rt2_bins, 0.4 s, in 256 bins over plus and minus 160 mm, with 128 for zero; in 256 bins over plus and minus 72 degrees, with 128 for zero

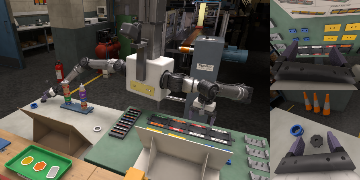R 372 -879 59, 69 -57 -44, -64 -77 0, 69. L 250 480 324, 0 0 -100, 0 -100 0, 94. Base. Camera 1082 669 865, -72 -53 -44, -60 80 2

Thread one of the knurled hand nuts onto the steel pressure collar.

0 128 128 128 128 128 128 81 128 128 128 128 128 128 0 128 128 128
